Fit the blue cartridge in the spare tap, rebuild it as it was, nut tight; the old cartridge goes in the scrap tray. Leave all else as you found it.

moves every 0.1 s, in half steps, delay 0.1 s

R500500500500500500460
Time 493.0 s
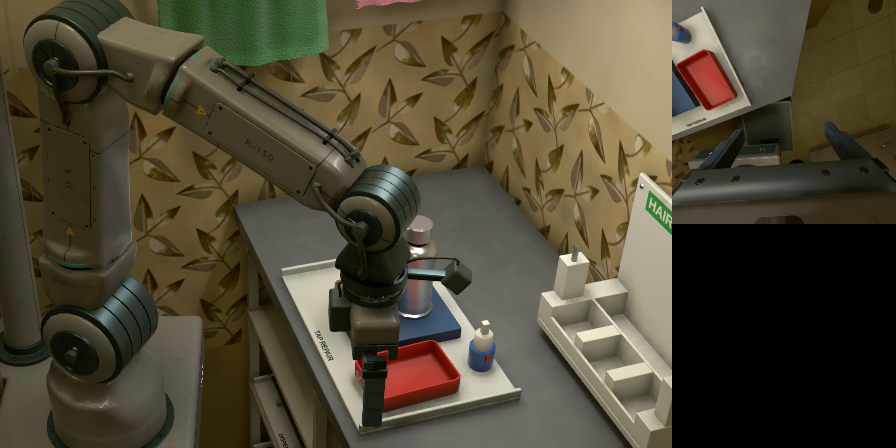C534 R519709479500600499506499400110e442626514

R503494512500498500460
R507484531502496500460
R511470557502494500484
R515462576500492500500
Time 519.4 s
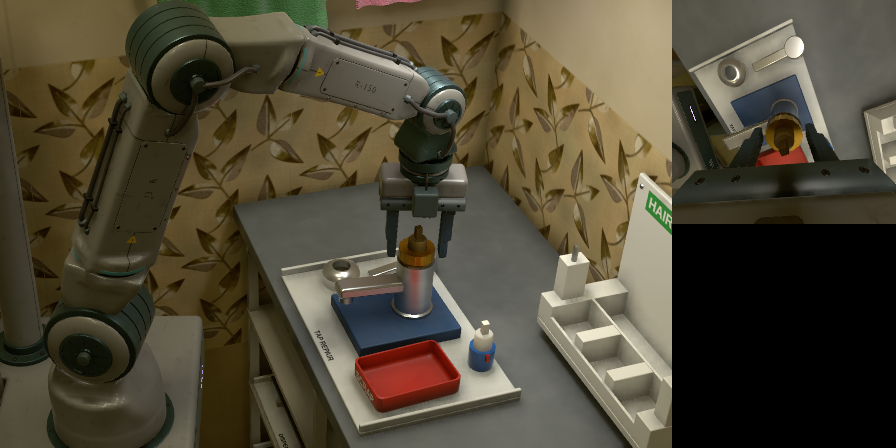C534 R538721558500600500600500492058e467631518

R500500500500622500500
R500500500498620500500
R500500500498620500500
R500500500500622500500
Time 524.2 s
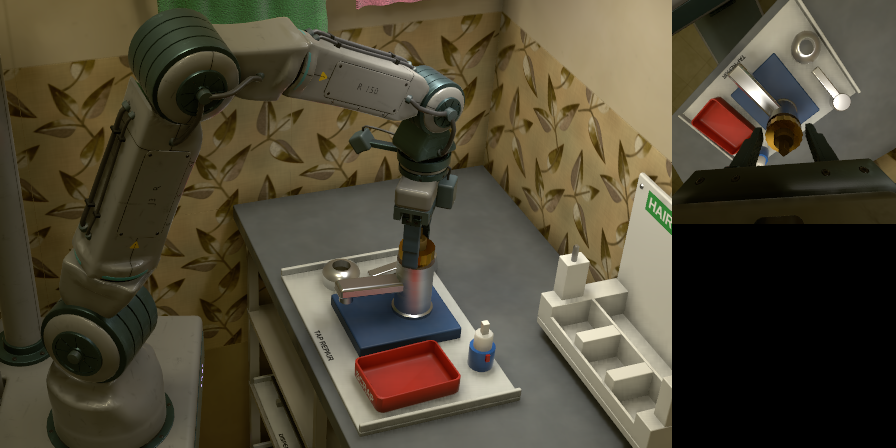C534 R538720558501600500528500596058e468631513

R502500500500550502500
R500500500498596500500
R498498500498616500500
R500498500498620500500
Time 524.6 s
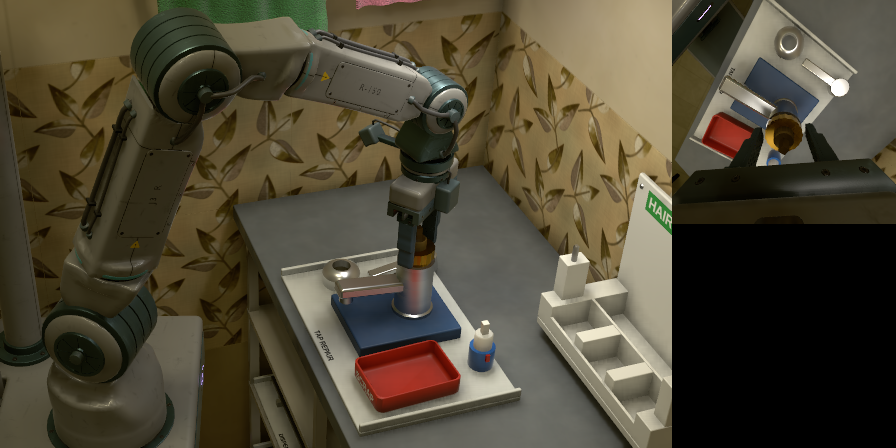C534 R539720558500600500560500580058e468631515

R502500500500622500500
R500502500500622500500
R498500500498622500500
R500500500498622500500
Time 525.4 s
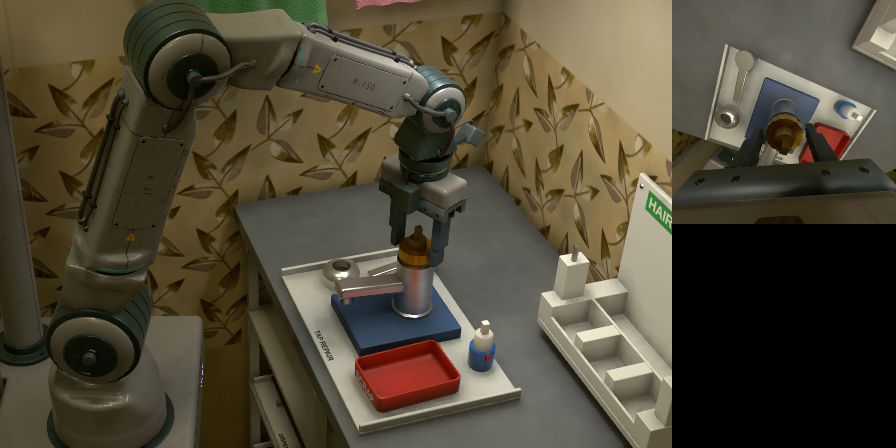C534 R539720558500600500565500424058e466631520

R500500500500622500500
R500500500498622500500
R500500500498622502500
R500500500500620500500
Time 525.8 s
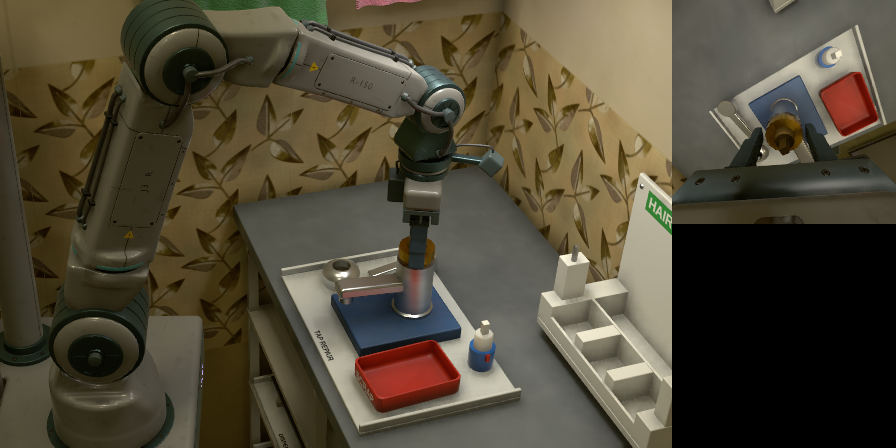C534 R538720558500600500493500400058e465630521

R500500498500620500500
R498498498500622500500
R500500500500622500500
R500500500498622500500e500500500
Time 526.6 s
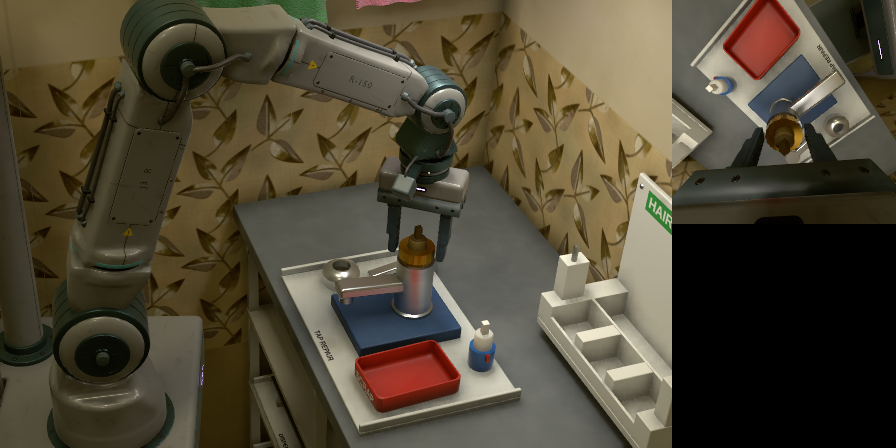C534 R538720558500600500407500538048e464630524

R500498500500504500490
R500498500500492500490
R500498500500450500490
R500498500500404500500
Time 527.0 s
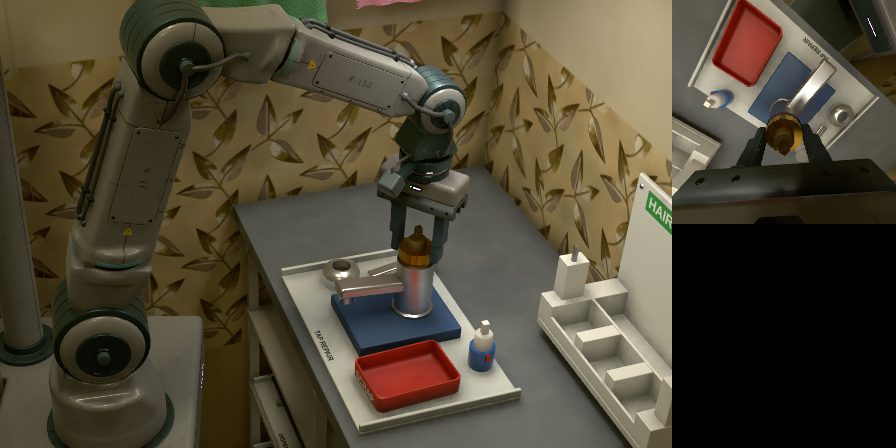C534 R538720558500600500412500548048e464630524

R500498500502382500500
R500498500502378500500
R500496500502378500500
R500496500502380500500
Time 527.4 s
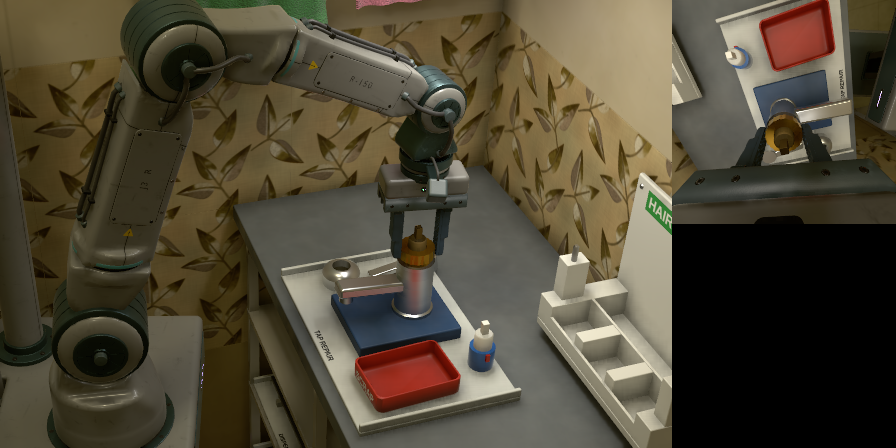C534 R538720558500600500402500482048e464630523

R500496500502380500500
R500496500502378500500
R500496500502378502500
R500494500502378502500
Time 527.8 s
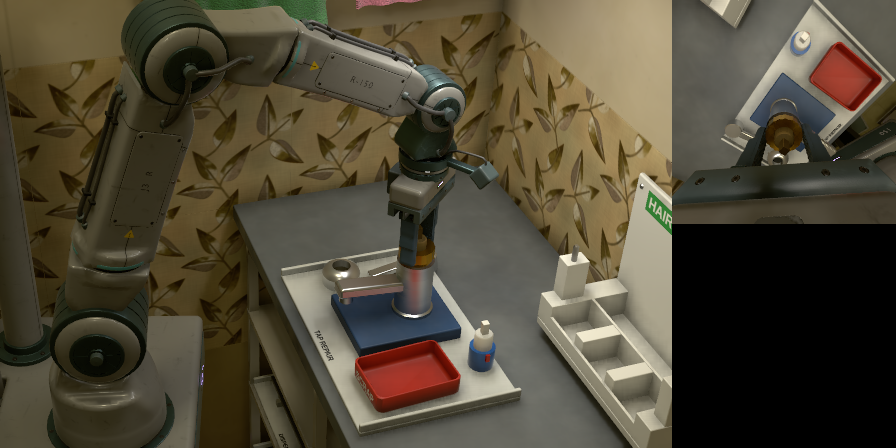C534 R539720558500600499463499407048e465630522

R500494500502378502500
R500494500502378502500
R498494500502378502500
R498494500502378502500
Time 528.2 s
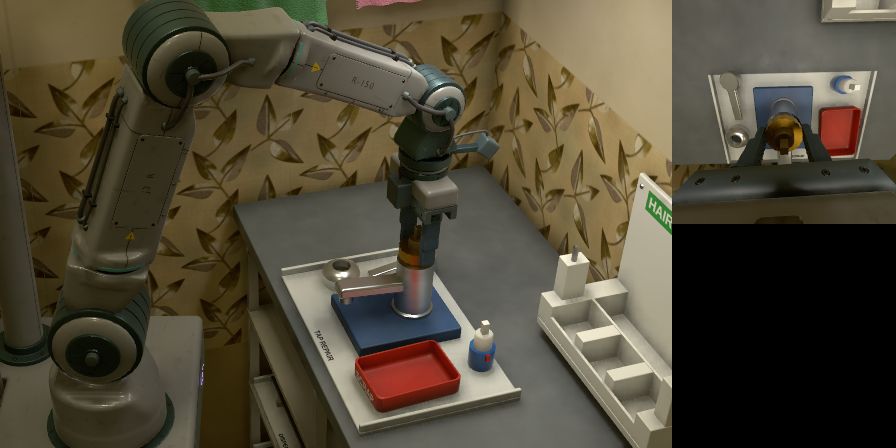C534 R539720558501600499550499413048e465631520

R500492500502378502500
R500492500503380503500e509502484
R500492500503380503500e508502482
R500492500502378502500
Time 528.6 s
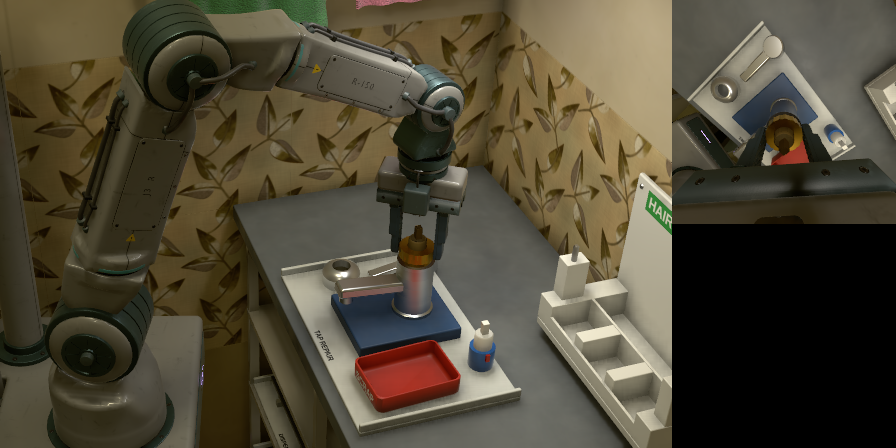C534 R539720558501600499599499484048e466631518

R500492500502378502500
R500490500500378502500
R500490500500378502500
R498498500500386500500
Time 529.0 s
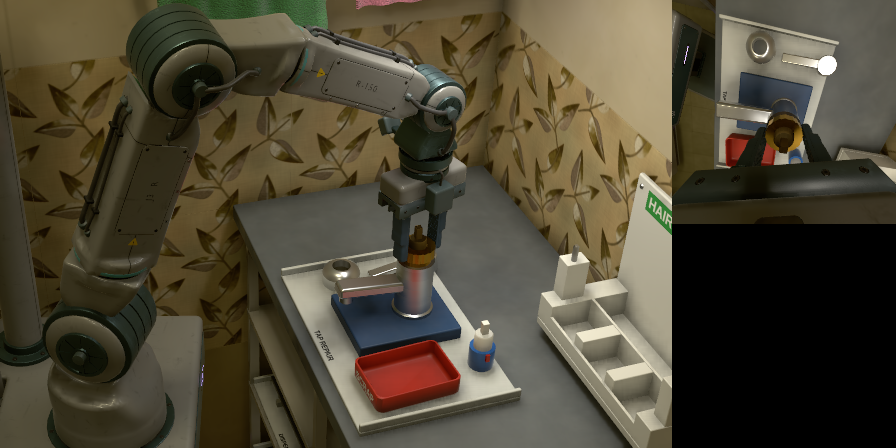C534 R539720558501600500581499558048e467631515

R500502498502428500500
hold
R498500500500496500500
hold
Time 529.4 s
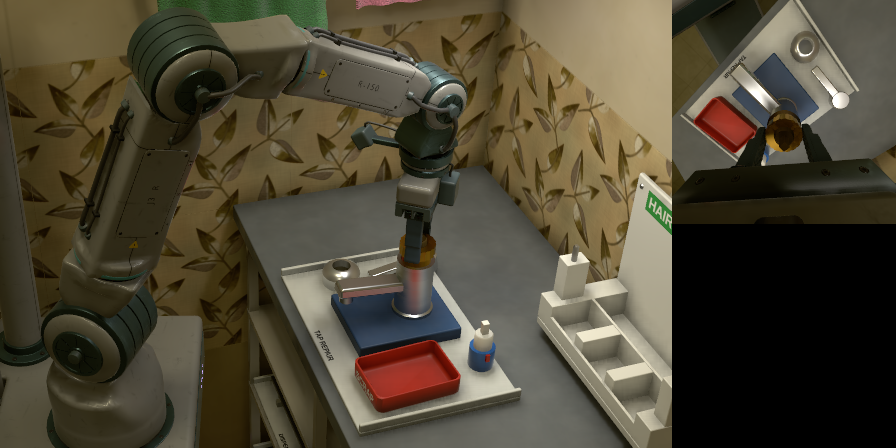C534 R539719558500600500529500596048e468631514

R500496500
R500476500
R500452500500504500500
R496440501500522500500
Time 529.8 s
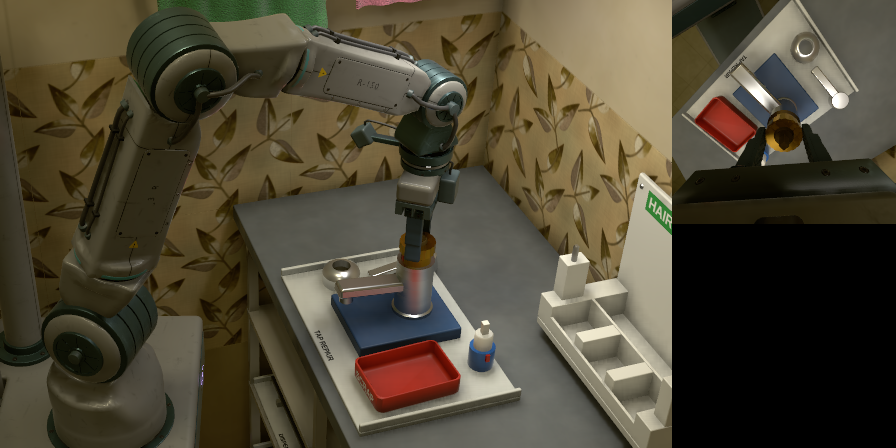C534 R539717558500600500528500596048e467631514

R492442502500542500500
R479456507500550502500
R464474512500554502500
R446490516498560500500
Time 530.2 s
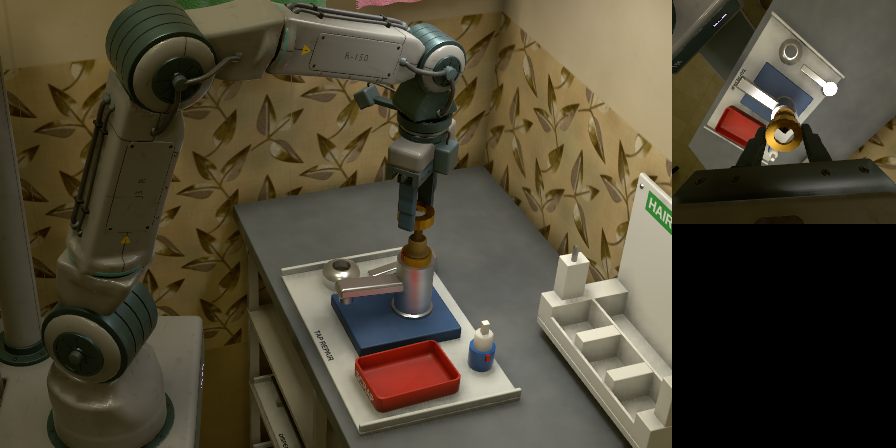C534 R536706558500600500551500586048e461629516

R435496521498568500500
R430498524500574500500
R429500522500576500500
R427504523500576502500
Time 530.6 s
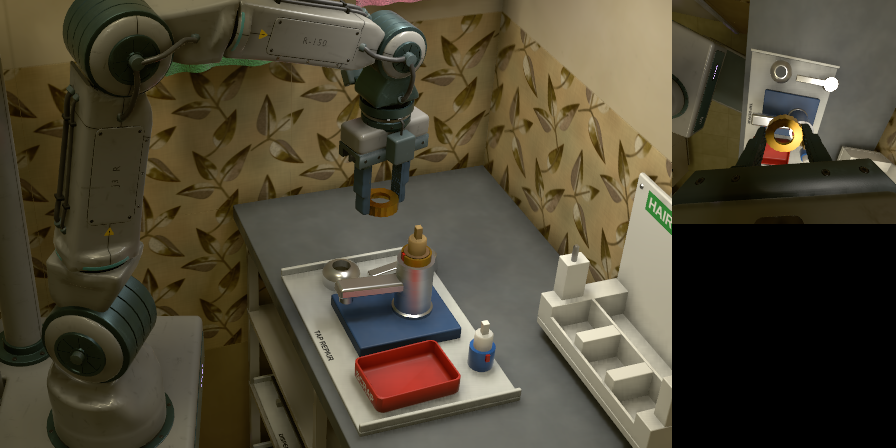C534 R523704563500600500586500551048e449627520

R427510523500578502500
R435526521498578502500
R445540519498578500500e459504518
R460556513500578500500
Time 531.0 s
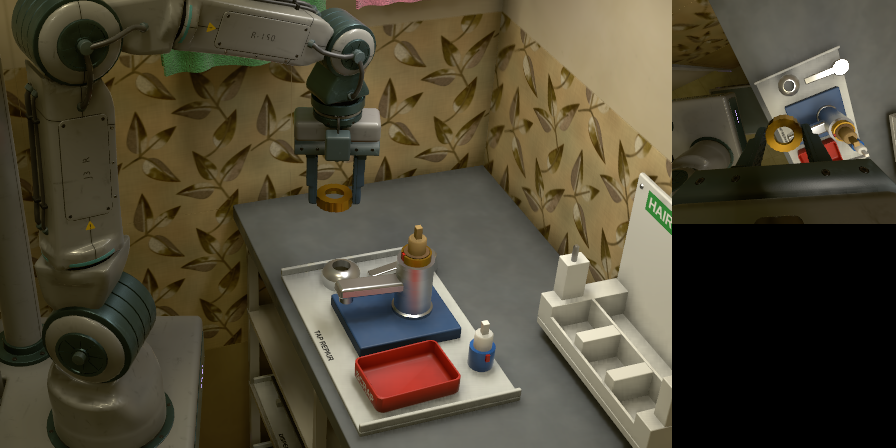C534 R508707567500600500600500497048e435627523

R473568508500578500500
R488574503500576502500
R496576501500576502500
R500576500500578500500
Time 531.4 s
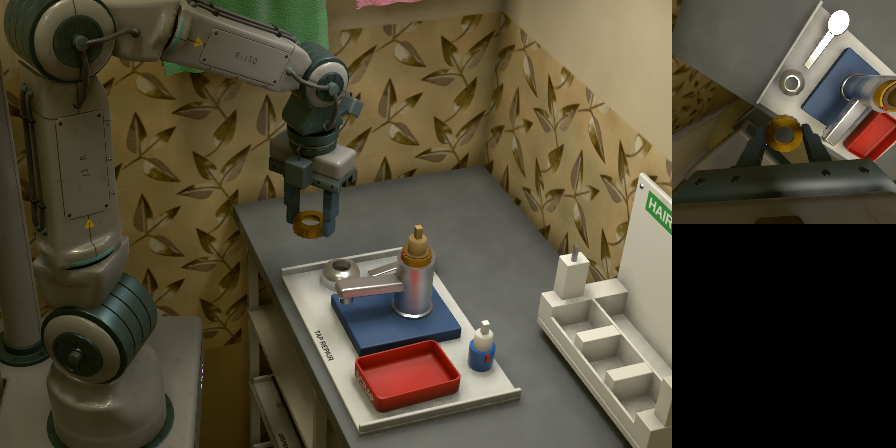C534 R502721569500600500582500443048e435627525

R500576500500576500500
R500578500500560500500
R498578500500542500500
R498564500500524500500
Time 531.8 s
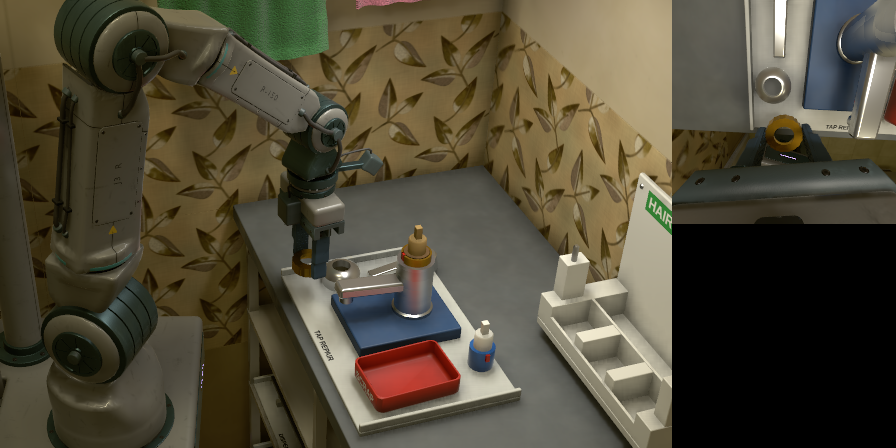C534 R502738569500600500543500410048e451628520

R500546500e555512489
R500522498e531506493
Re510502498
R500500500
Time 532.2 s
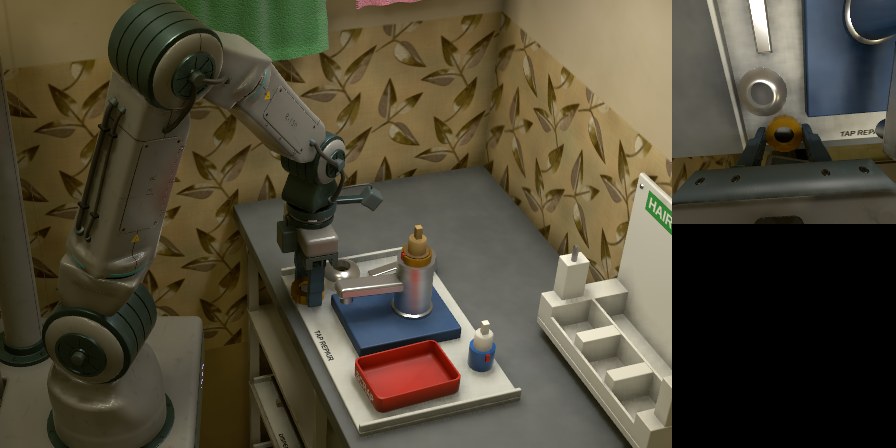C534 R502748570500600500533500406048e463630518

hold
hold
R500500500500500500511
hold
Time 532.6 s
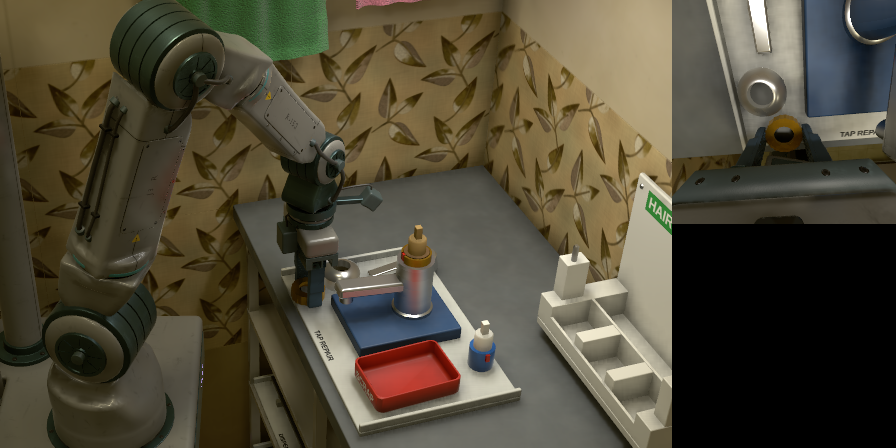C534 R502748570500600500533500406048e463630518

hold
hold
R500496500
R500474500
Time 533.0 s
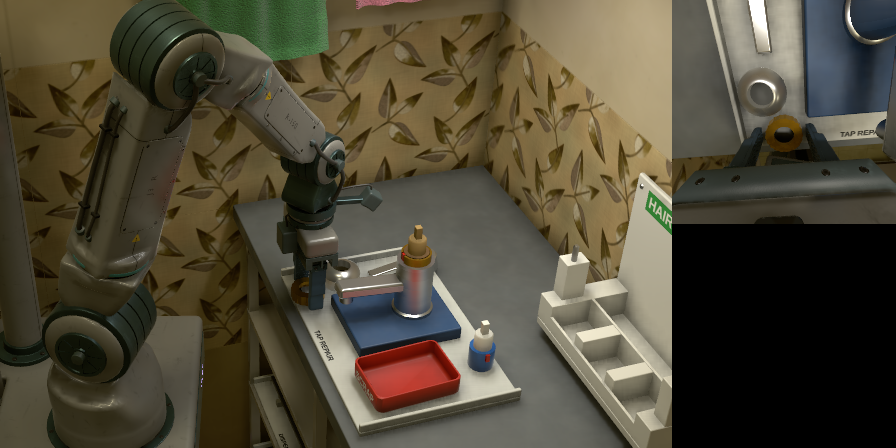C534 R502749570500600500533500406059e463630518

R500450500
R500422498
R502404500500500500483
R500394500
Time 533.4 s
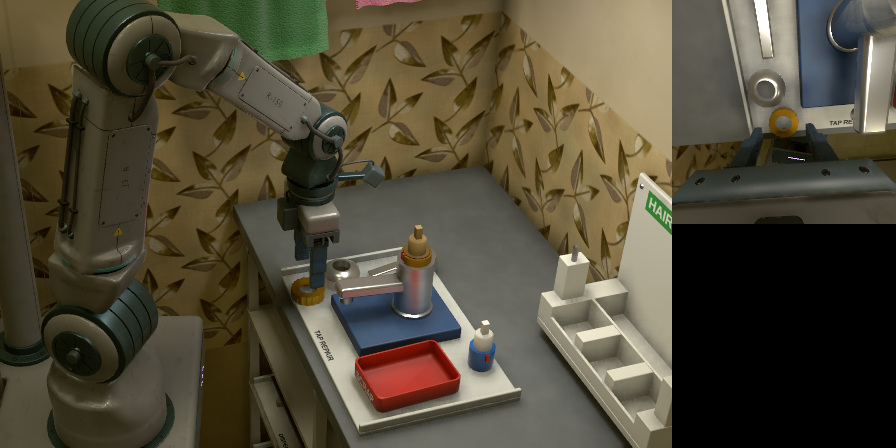C534 R502736569500600500533500406059e452627520

R502394500500500500500
R512400497
R525410492
R548430485
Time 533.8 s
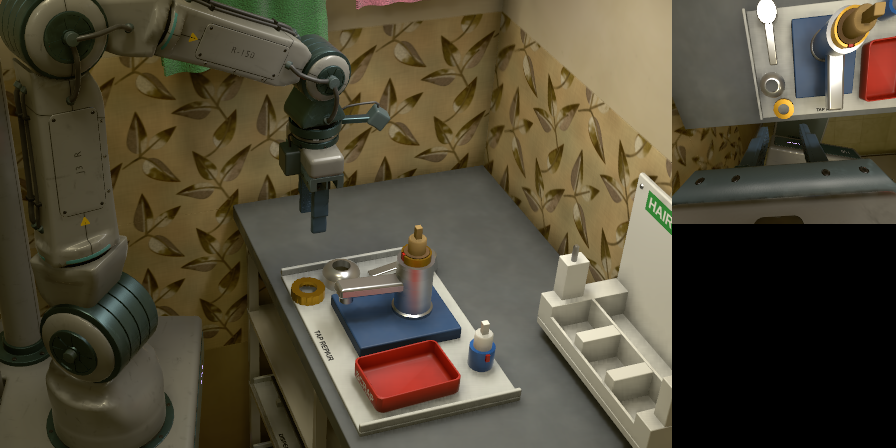C534 R503716569500600500533500406042e432627527

R565450477
R586474470
R597488468
R599498467
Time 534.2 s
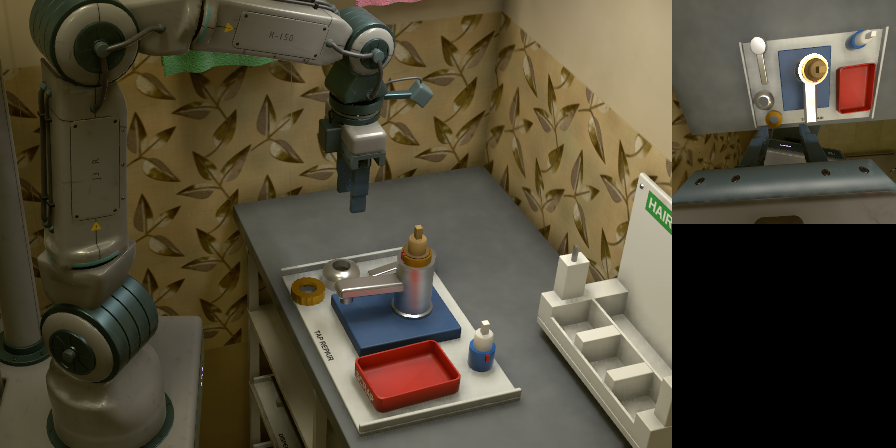C534 R518705564500600500533500406042e441627523

R591502469
R573512477
R552524484
R527534492
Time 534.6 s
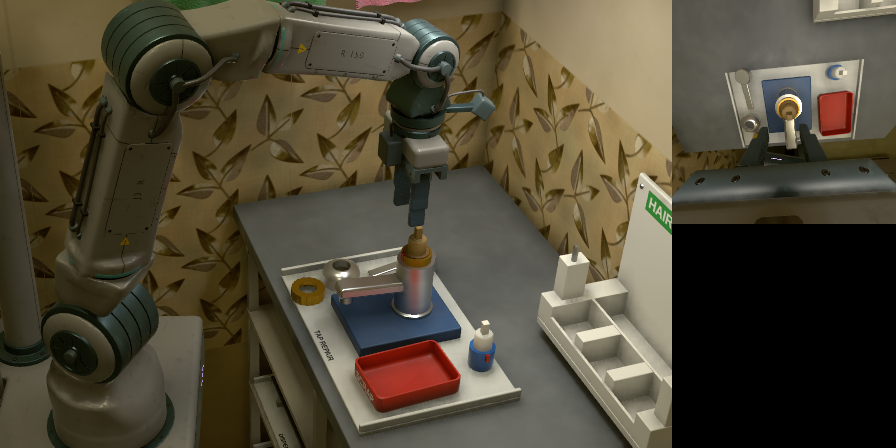C534 R536706559499600500533500406042e461629514

R509538496
R502526500
hold
hold
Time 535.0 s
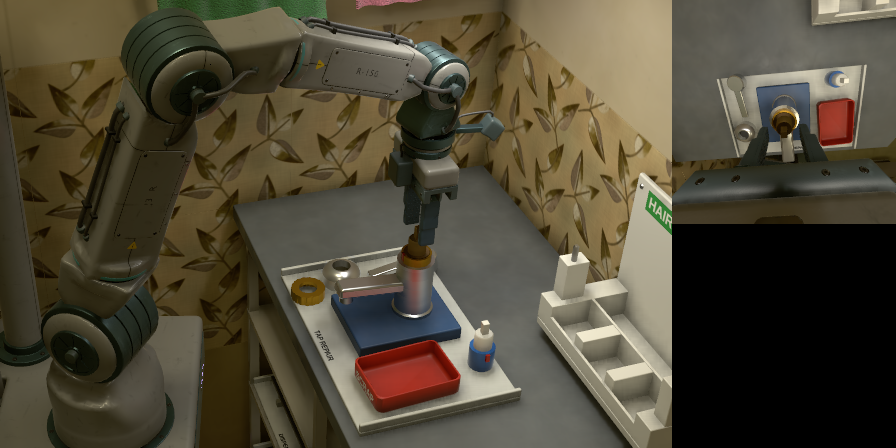C534 R538712558500600500533500406042e467631512

hold
R500512500
R500524500
R500528498
R500524498
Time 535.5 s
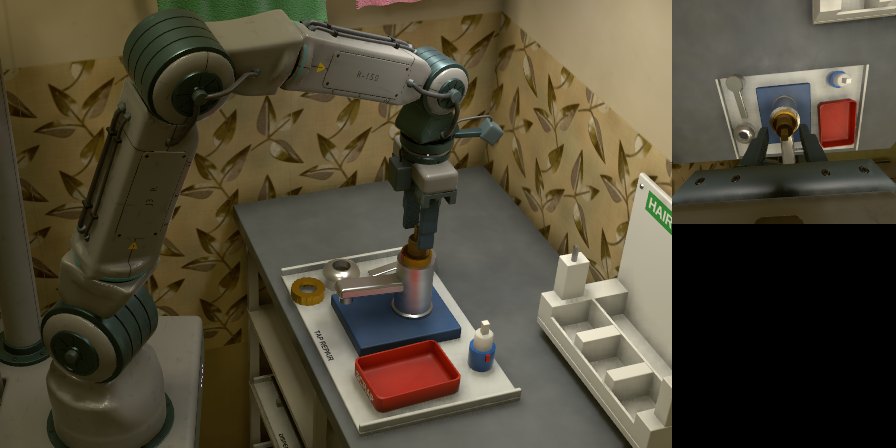C534 R538715558500600500533500406042e468631512

R500516500
R500510500
R500504500e505502493
hold
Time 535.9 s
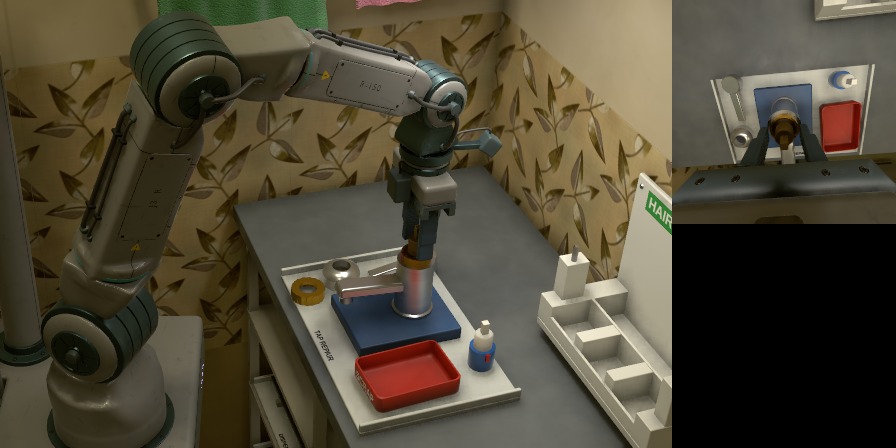C534 R538719558500600500533500406042e469632512

hold
R500500500500500500460
R500500500500500500460
R500500500500500500463
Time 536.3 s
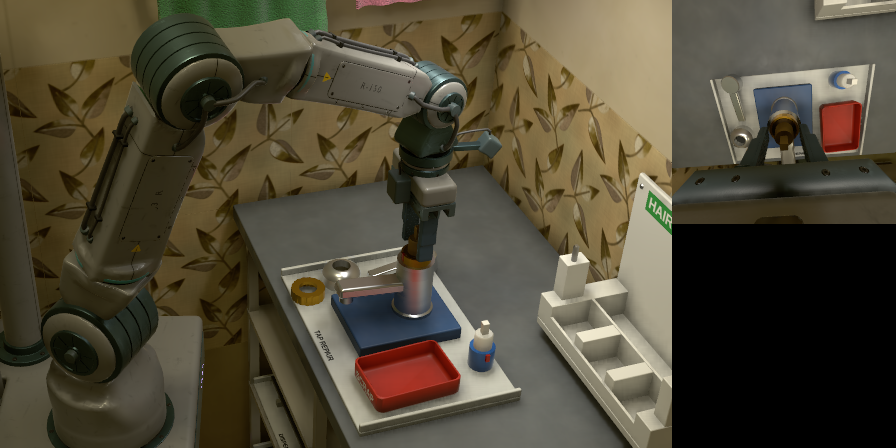C534 R538719558500600500533500406037e469632511

hold
R500498500
R500488500
R500474500
R500454500
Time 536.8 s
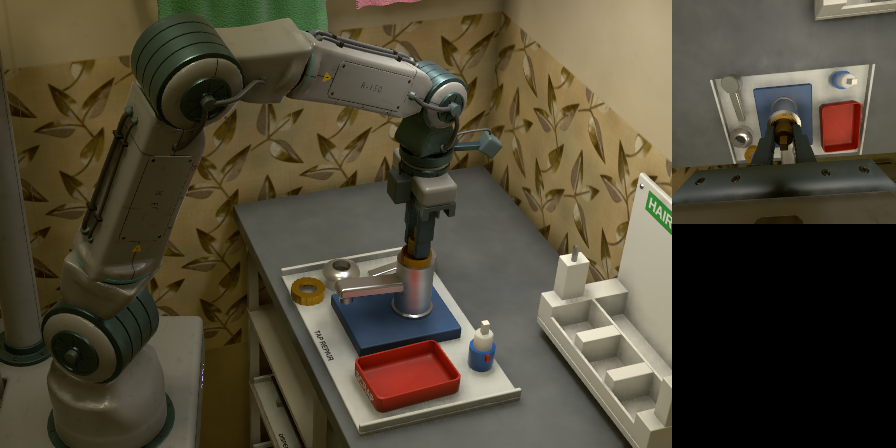C534 R538718558500600500533500406024e469632511

R500440498
R499436494
R498444484
R495464460
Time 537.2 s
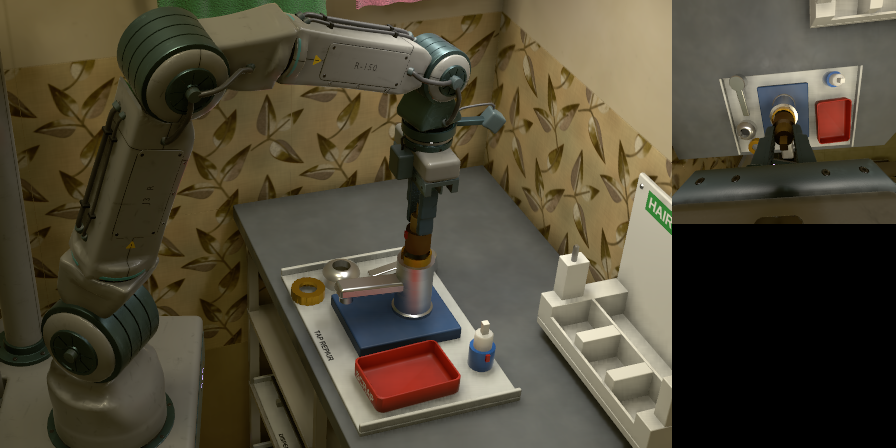C534 R539709557500600500533500406024e465631512

R494488440
R492496420
R491500406
R490512404
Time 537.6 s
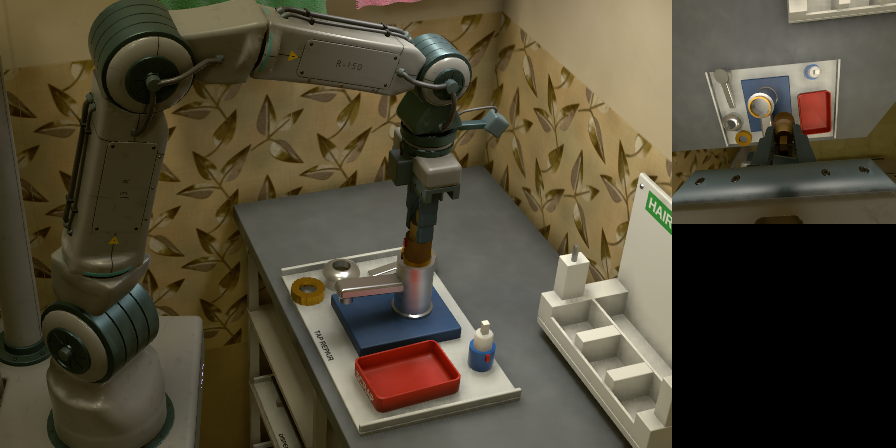C534 R537704543500600500533500406024e457628513

R490526412
R493544432
R495560450
R498580472
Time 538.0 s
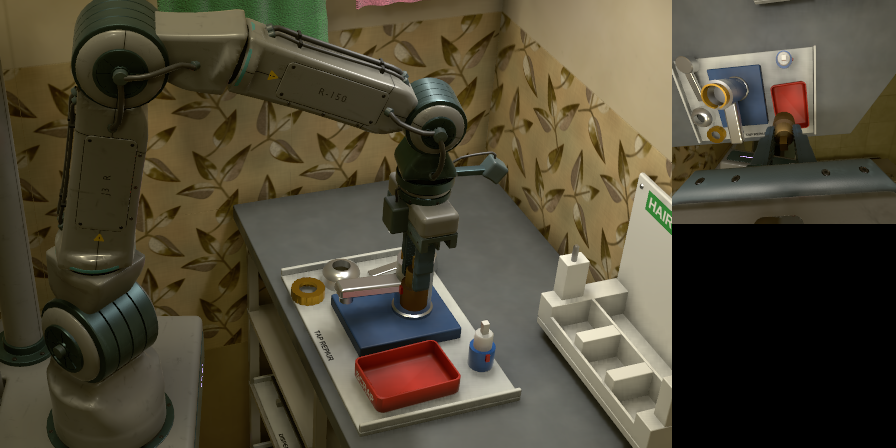C534 R535711526500600500533500406024e452627513

R497594486
R499596496
R498588500e543514465
R498568500
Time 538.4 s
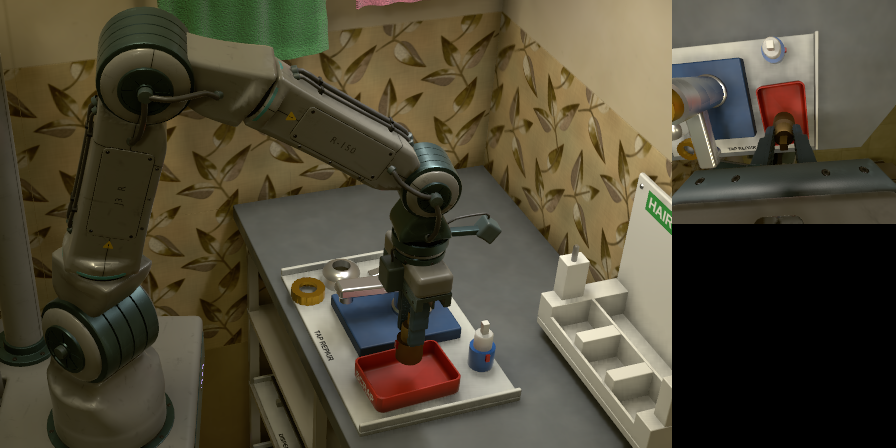C534 R535731523500600500533500406024e459629509

R500544500
R500522500
hold
hold
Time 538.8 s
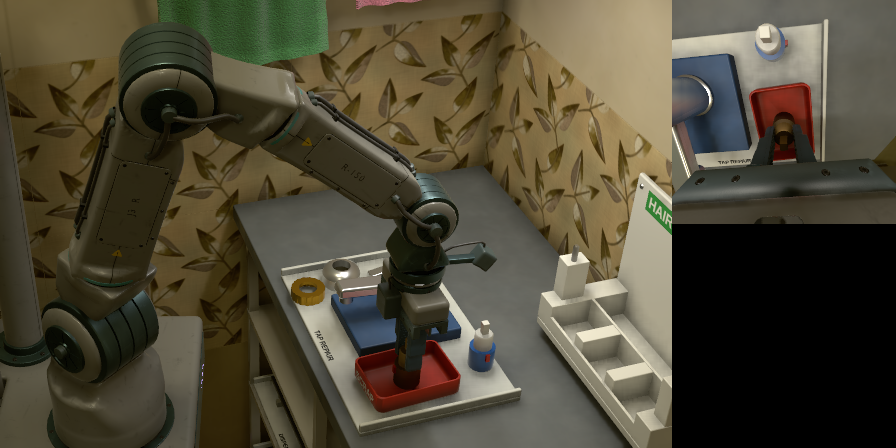C534 R535739523500600500533500406024e465631504

R498500500500500500519
hold
R500500500
hold
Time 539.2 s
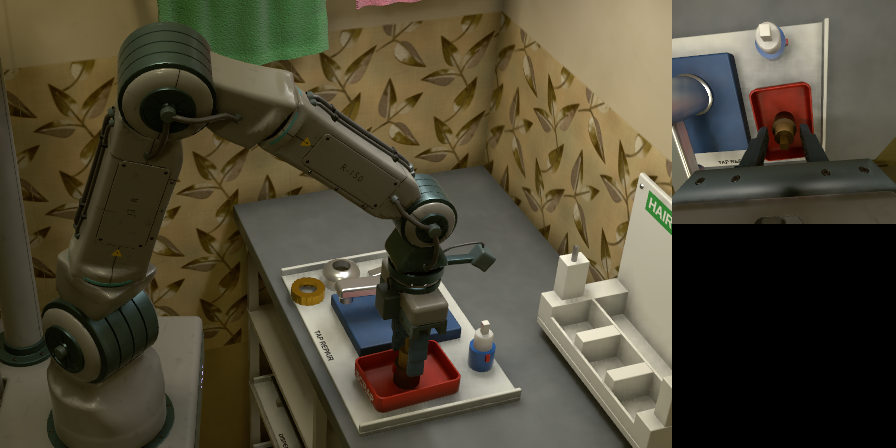C534 R535739523500600500533500406043e465631504

R502496500500498500500
R500478500500492500500
R500454500500482500500
R502432502500460500500
R507420503500440500500
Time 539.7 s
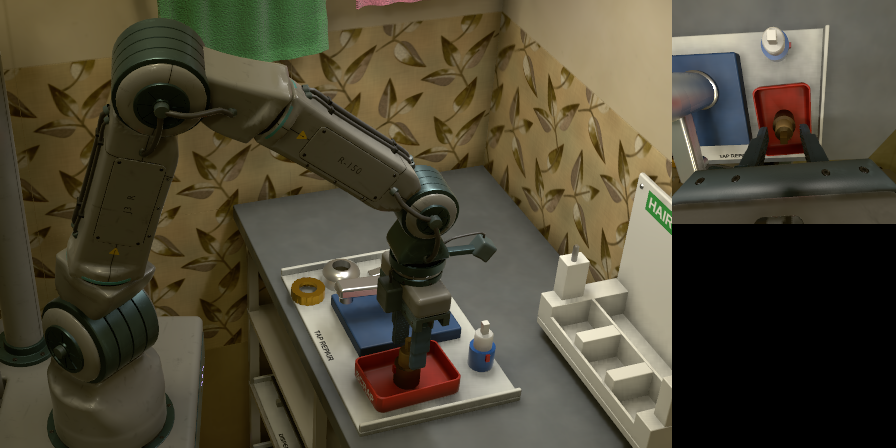C534 R535736523500600500537500407043e462630506

R518424508502432500500
R534436513502434500500
R554456521500432500500
R570476527500430500500
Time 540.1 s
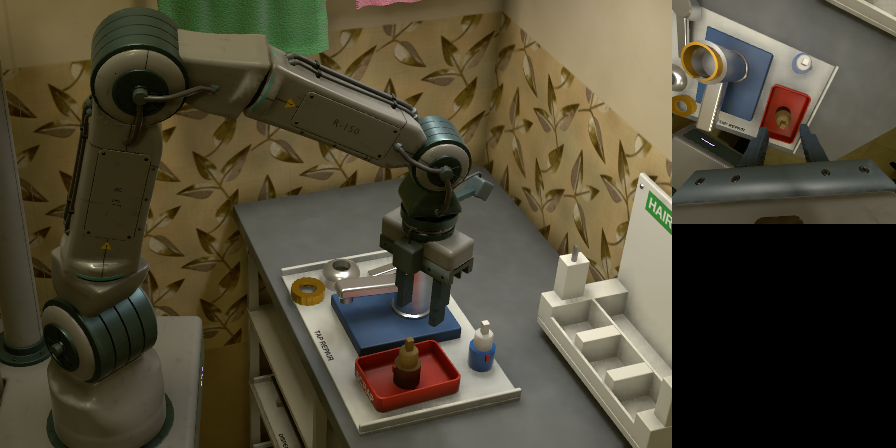C534 R539719525500600500576500435043e459629507

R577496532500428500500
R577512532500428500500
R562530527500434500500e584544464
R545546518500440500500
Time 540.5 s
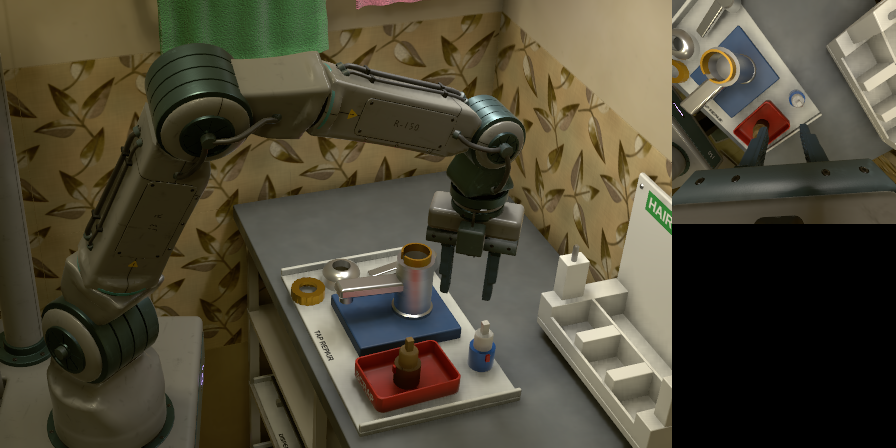C534 R552716530500600500597500476043e476636499

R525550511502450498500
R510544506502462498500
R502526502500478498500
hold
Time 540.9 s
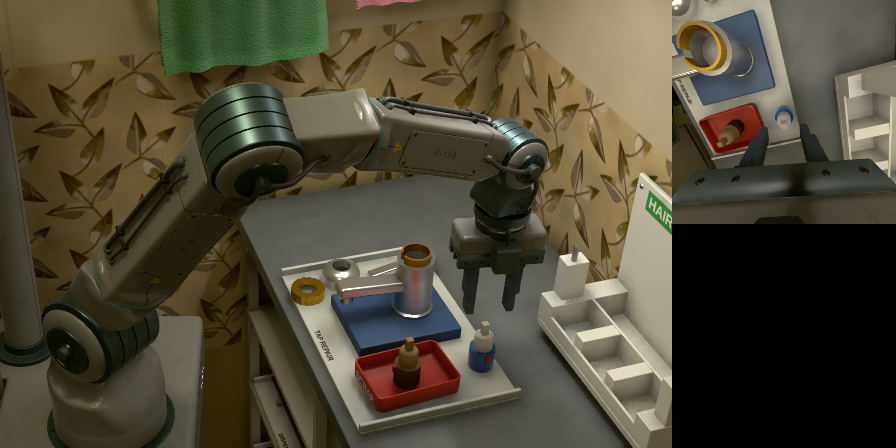C534 R561726534500600500598500520043e487643494

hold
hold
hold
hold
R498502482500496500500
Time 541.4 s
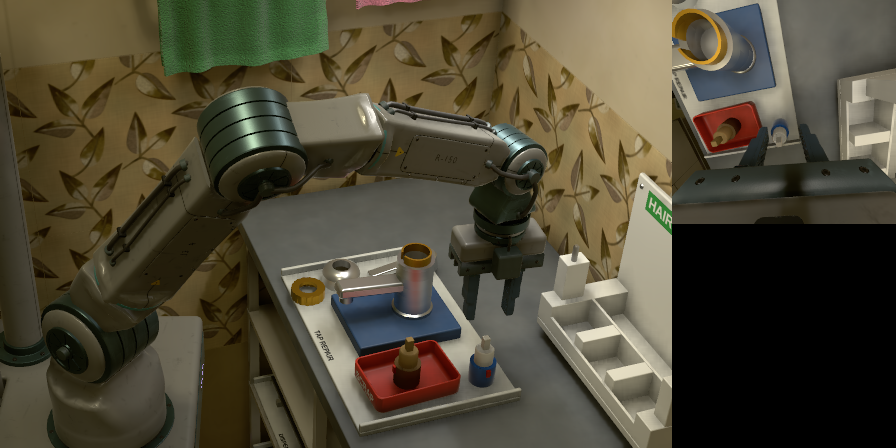C534 R561727534500600500597500524043e487643494

R496504464500492500500
R495510462502492500500
R497516470500494500500
R498530482
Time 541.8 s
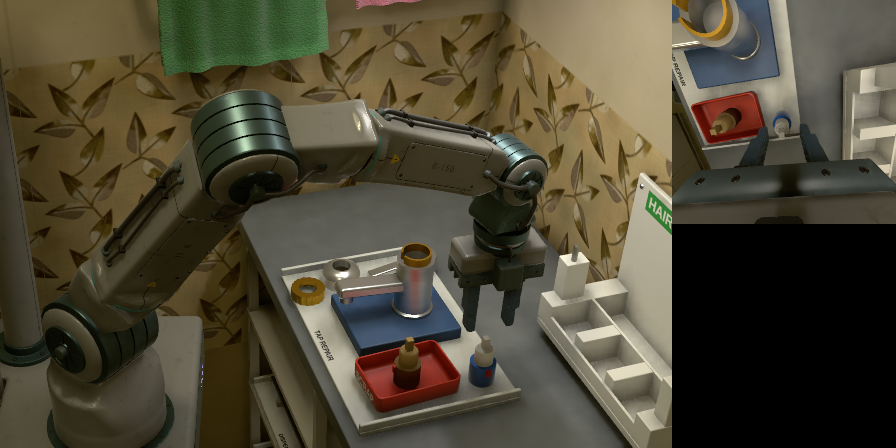C534 R561728529500600500596499528043e485643491

R498544492
R500548500
R500542502
R500526500
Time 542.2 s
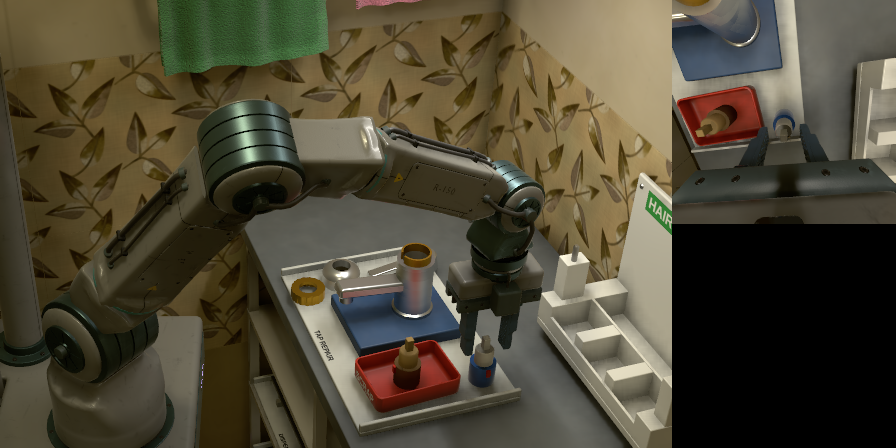C534 R560735526500600500596500529043e488645490

R500512500502500500460
R498504500500500500460
R498500500500500500469
hold
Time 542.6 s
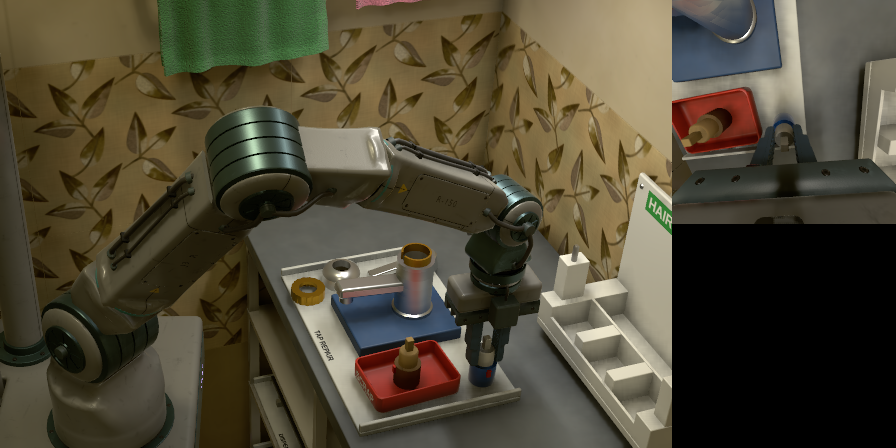C534 R560740526500600500596500529024e489646489

R500496500
R500476500
R500452500500504500500
R500424500500526500500e474480512
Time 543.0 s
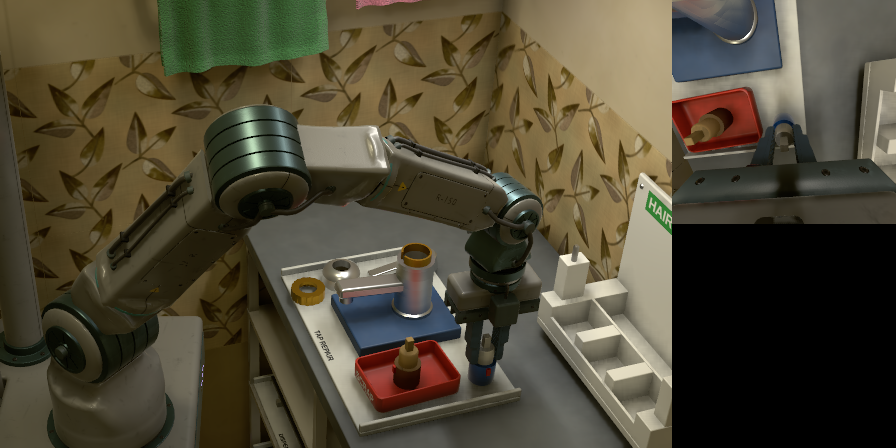C534 R560738526500600500596500529024e488645489

R502406500500550500500
R497400505500564500500
R491404514498568502500
R482422527498566502500
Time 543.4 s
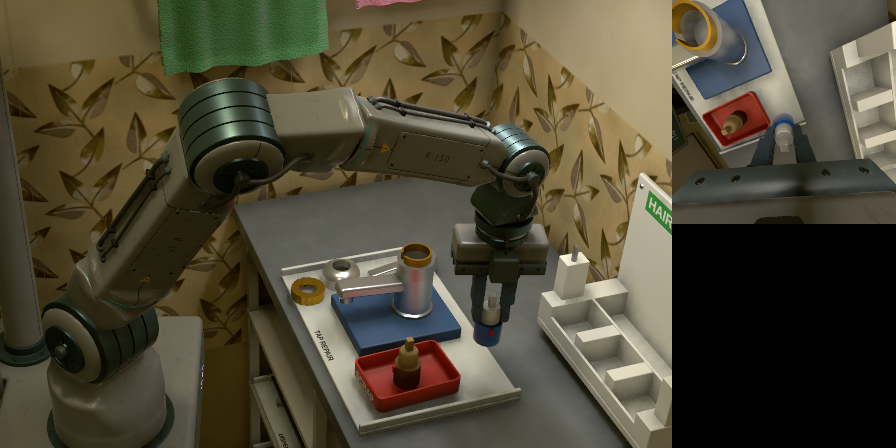C534 R560720527501600500600499498024e481640494

R472442541500562500500
R458462561500564500500
R448478576500568500500
R443492583498572500500
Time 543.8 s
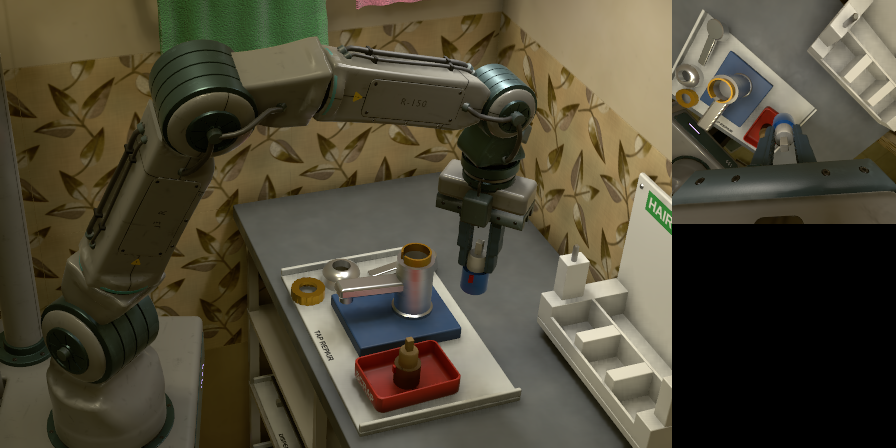C534 R555707533500600500591500458024e473634503

R443498583500572500500
R451502571500564502500
R461504556500552502500
R475514536500540500500
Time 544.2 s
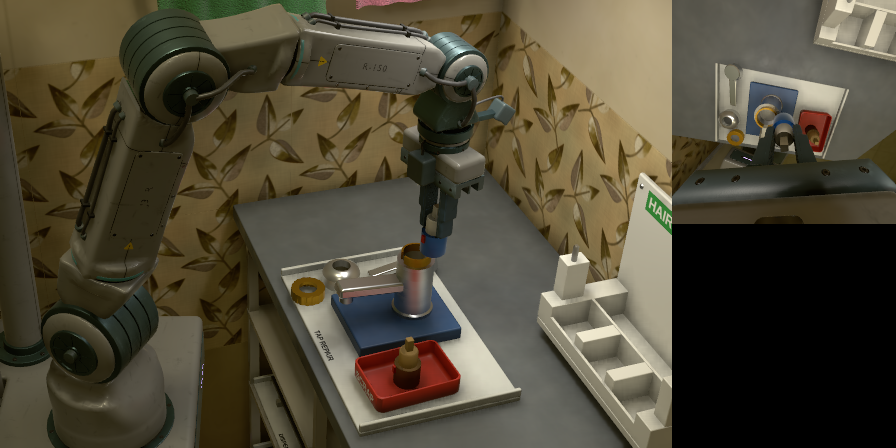C534 R542706552500600500553500415024e466631512

R486520520500528500500
R494516508500514500500
hold
hold
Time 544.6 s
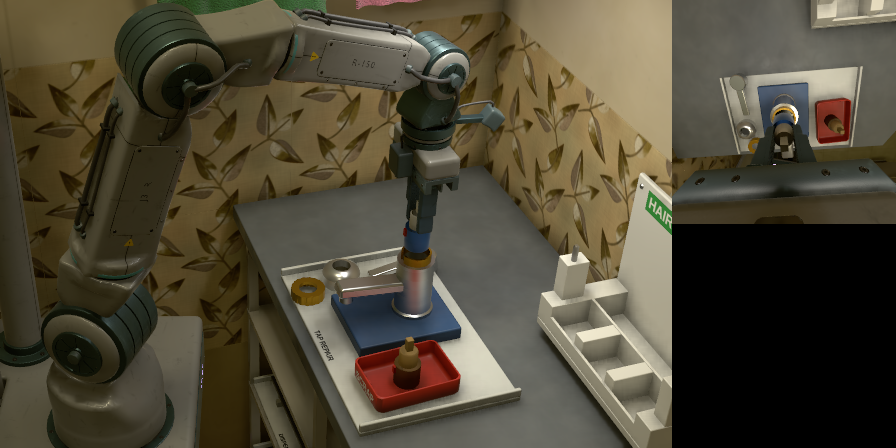C534 R538709558500600500534500406024e465630514

hold
hold
R502500498500502500508
R502504498
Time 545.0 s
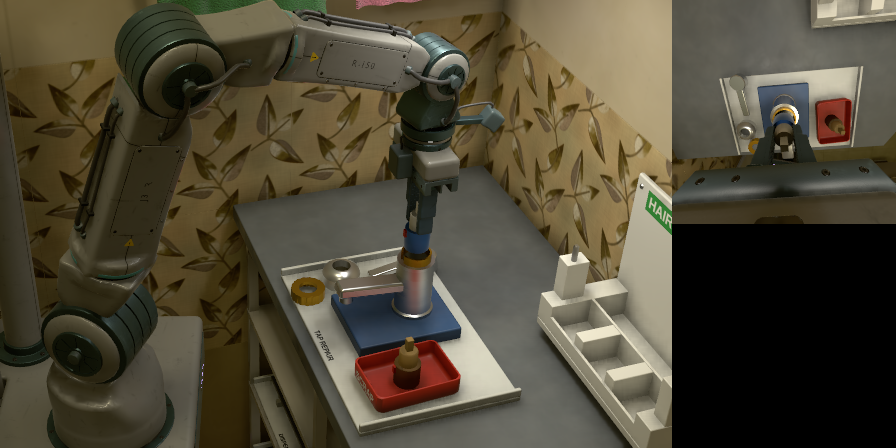C534 R538709558500600500534500406024e465630514

R502508498
R500510500
R500510500
R500510500
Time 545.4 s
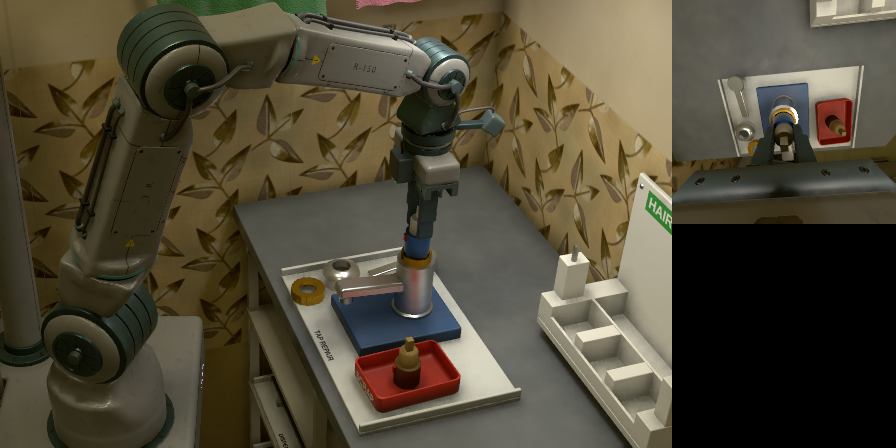C534 R539711558500600500533500406024e465631514

R500510500
R498510500
R498510500
R500510500
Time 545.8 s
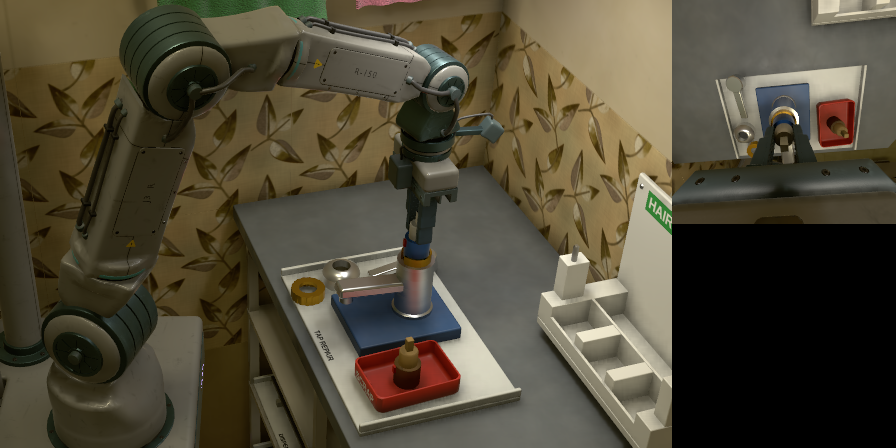C534 R539713558500600500533500406024e466631514

R500512500
R500512500
R500510500
R500510500
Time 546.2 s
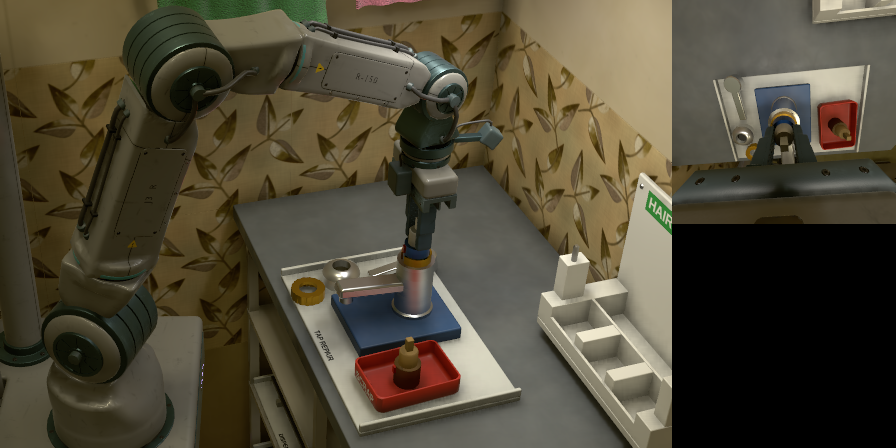C534 R539716558500600500533500406024e467631514

R500510500e508502492
R500510500
R500510498
R500510500
